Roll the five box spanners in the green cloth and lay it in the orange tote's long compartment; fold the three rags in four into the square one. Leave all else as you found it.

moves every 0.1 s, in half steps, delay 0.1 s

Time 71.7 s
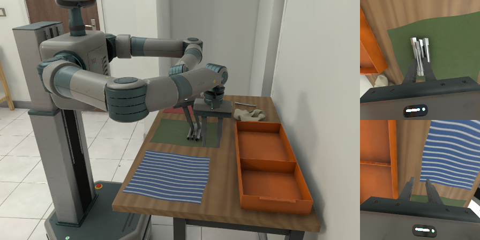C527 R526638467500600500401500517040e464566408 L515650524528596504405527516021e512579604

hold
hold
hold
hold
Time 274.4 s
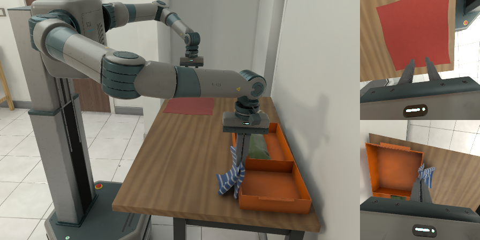C527 R547634429500600500400500510003e465552410 L513639625499600495401500514036e464541691

R541528492499500496500e537516545
R541530492e538516548
R539530493499500494500
R539530493498500492500
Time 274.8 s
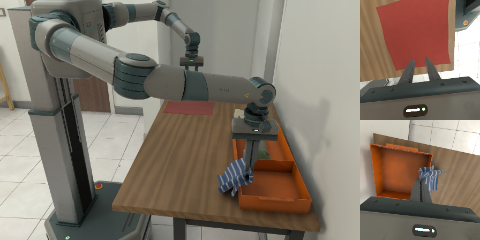C527 R554638428501600500401501510003e471554417 L513639625499600495401500514036e464542691

R537530493498500490500
R538530495498500490500
R537528493498500490500
R538528495498500490500
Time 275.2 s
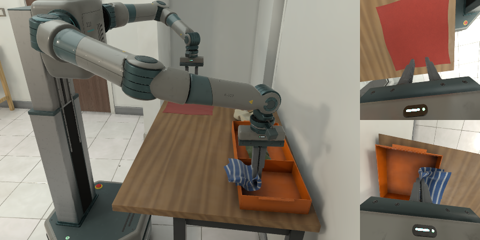C527 R560643427505600499401505510003e474558422 L513639625499600495401500514036e464542691

R538526495497500488500
R538522495497500488500
R537518493497500486500
R537516493499500486500
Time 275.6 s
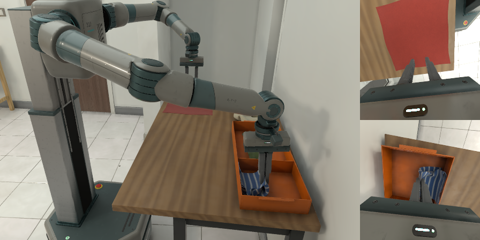C527 R567648426510599498401510510003e477561427 L513639625499600495401500514036e464542691

R539514493499500486500
R539512493499500486500
R538510495497500488500
R534510496497500488500
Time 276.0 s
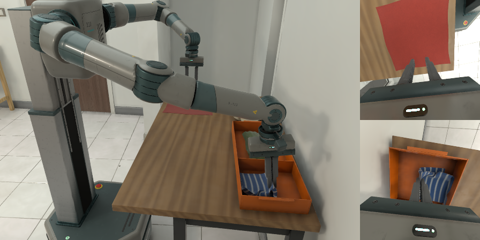C527 R573650425517599498402517510003e479563432 L513639625499600495401500514036e464542691

R528508495498500490500
R519506495498500492500
R510504498
hold
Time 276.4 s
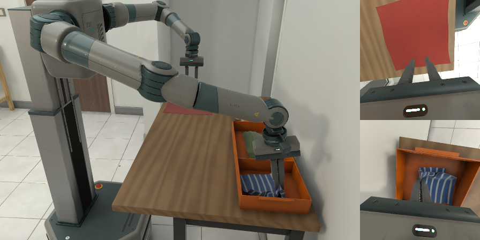C527 R578651424521598497403522510003e481565437 L513639625499600495401500514036e464542691

R498502499500500498500
hold
hold
hold
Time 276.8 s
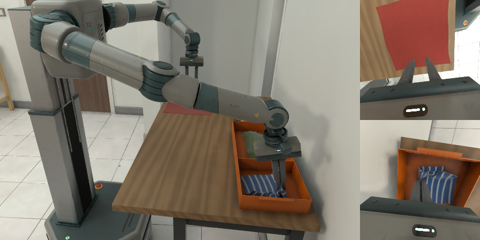C527 R579652424522597497403522510003e481565438 L513639625499600495401500514036e464542691

hold
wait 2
R492498500
hold
hold
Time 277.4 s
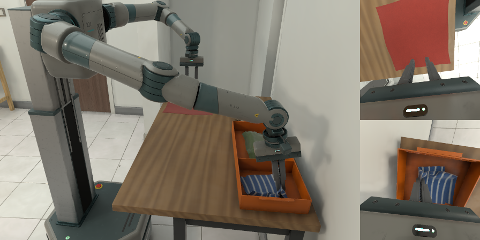C527 R579652424522597497403523510003e481565437 L513639625499600495401500514036e464542691

hold
R494496501
hold
hold
R490484502
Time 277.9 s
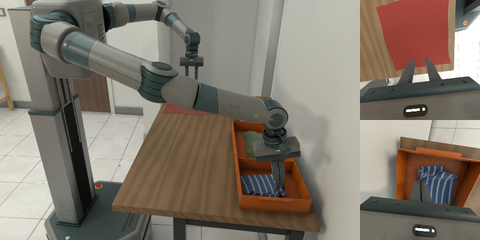C527 R579652424522597497403523510003e481565436 L513639625499600495401500514036e464542691

R486470503
R480450503
R472434505502500501500e479458447
R468416505e478448444
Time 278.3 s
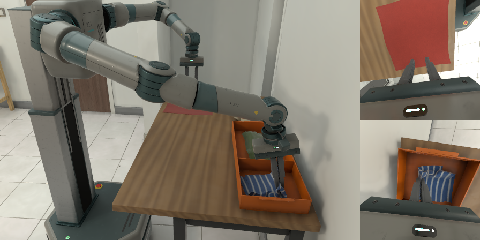C527 R577648425523597496403523510003e478561429 L513639625499600495401500514036e464542691

R465406506503502503500e477442448
R467404508505508503500e479446456
R469408507505514503500
R475418506507522502500
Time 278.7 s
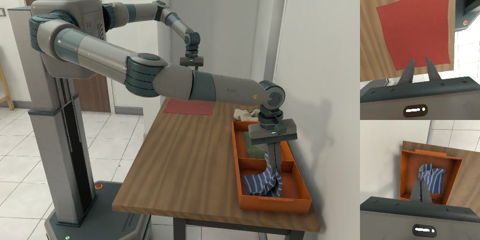C527 R573634426522598497403522512003e473552419 L513639625499600495401500514036e464542691

R481426505506528501500
R484436504508534500500
R488440503508536500500
R488446503508536500500
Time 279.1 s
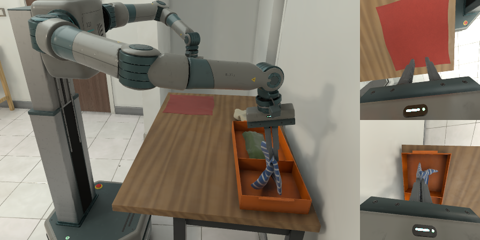C527 R570623427521598497406521527003e471547416 L513639625499600495401500514036e464542691

R490446502508536498500
R491446504508536498500
R491448504508538498500
R493454504508540500500e503474503
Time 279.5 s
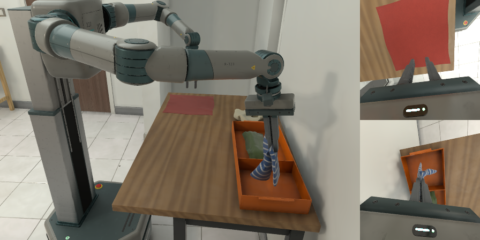C527 R569615427521598497413520546003e470543414 L513639625499600495401500514036e464542691

R494462501508540500500
R496474501508540500500
R496482501508542498500
R497490503510542498500
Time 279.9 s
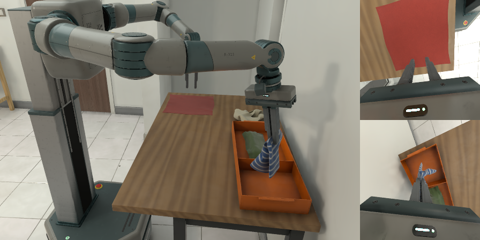C527 R568609427521598497425518564003e470540414 L513639625499600495401500514036e464542691

R499494502509542496500
R499496502509542496500
R500496502509542496500
R500496502509542496500
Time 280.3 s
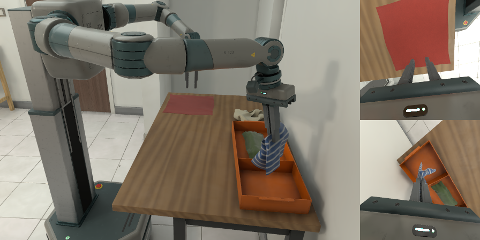C527 R568608428522598497442515580003e469540413 L513639625499600495401500514036e464542691

R500496502510542498500
R499496502510542498500
R499496502510542498500
R498496500509542496500
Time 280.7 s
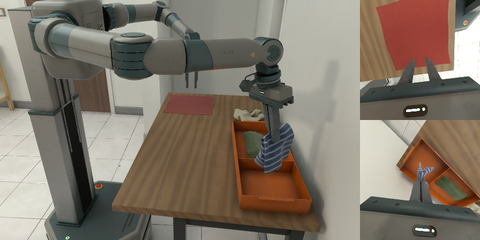C527 R569608428523597497462512592003e469541413 L513639625499600495401500514036e464542691

R498496500509542496500e505496503
R498496500509542496500
R500496502510542498500
R500496502510542498500
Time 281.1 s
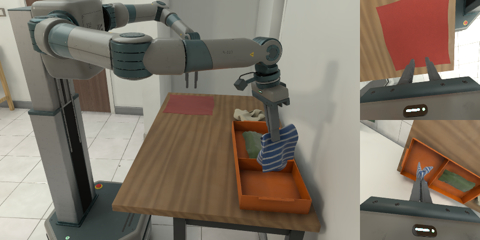C527 R569608428524597496484508598003e469540413 L513639625499600495401500514036e464542691

R501496504510542498500
R499496502510542498500
R499496502511542495500
R498496500511542495500
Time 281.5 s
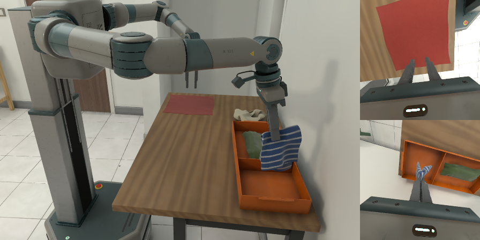C527 R569607429524597496507502600003e469540413 L513639625499600495401500514036e464542691

R498496500511542495500
R500496502512540497500
R500496502512540497500
R500494502510542498500
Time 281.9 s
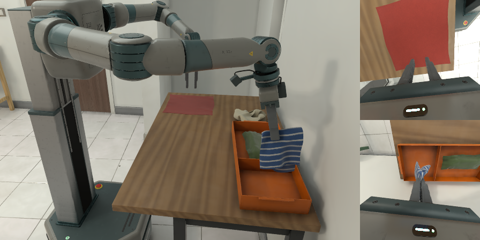C527 R570607429525597496529496596003e469541413 L513639625499600495401500514036e464542691

R499494502509542496500e505500505
R499494502509542496500
R499496502511542495500
R498498500512542497500
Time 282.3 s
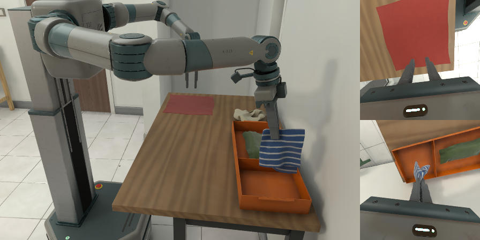C527 R570606430526596496550490586003e468541413 L513639625499600495401500514036e464541691

R500498502512542497500
R502498501511540495500
R502498501511538493500e502498501
R500498502509528494500
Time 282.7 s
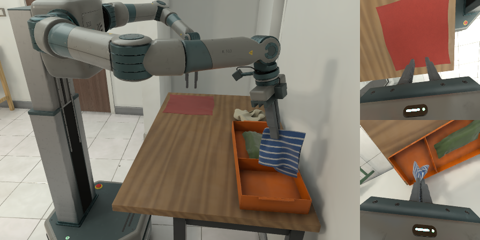C527 R570606430527596496567484572003e468541412 L513639625499600495401500514036e464541691

hold
hold
hold
hold
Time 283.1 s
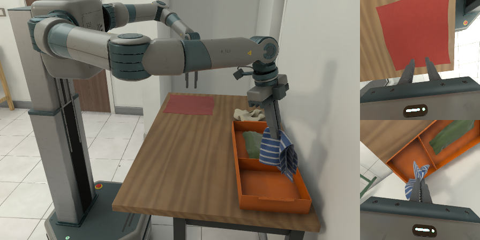C527 R571607430529596496574481565003e468541412 L513639625499600495401500514036e464542691

hold
hold
R500498498
hold
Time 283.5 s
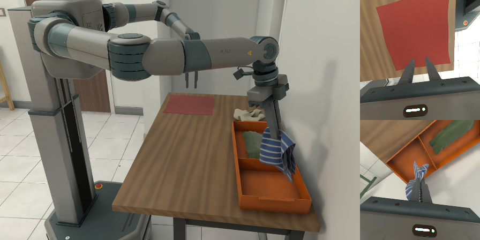C527 R571607430529596496574481565003e468541412 L513639625499600495401500514036e464542691

hold
hold
hold
hold
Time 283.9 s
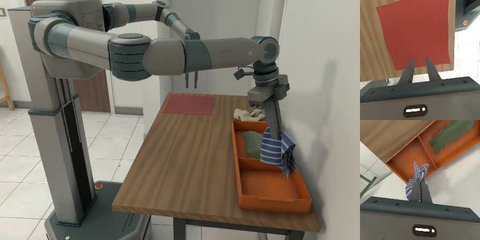C527 R571607430529596496574481565003e468541412 L513639625499600495401500514036e464542691

hold
hold
hold
hold
